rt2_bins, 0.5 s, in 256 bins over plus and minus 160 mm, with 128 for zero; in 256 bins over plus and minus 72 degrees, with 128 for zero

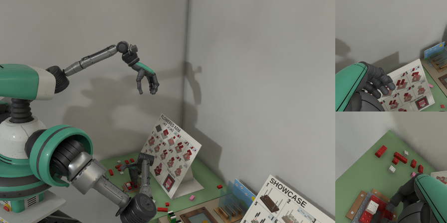R 447 -159 28, 1 3 -100, 50 87 3, 4, tips 16 32 124, 16 58 124, 6 45 62, -10 43 56, -22 42 51. L 509 -198 500, -27 -22 -94, -82 57 10, 45, tips 15 -17 124, 21 -77 125, 4 -77 125, -13 -77 122, -28 -80 109. Base. Camera -427 -862 878, 79 47 -38, 52 -85 3

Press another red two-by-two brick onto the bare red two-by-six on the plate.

0 128 128 138 128 128 128 255 128 128 128 128 128 128 128 128 128 128 128 128 128 128 128 128 128 128 128 128 128 135 128 128 128 128 128 128 128 128 128 128 128 128 128 128 128 128 128 128
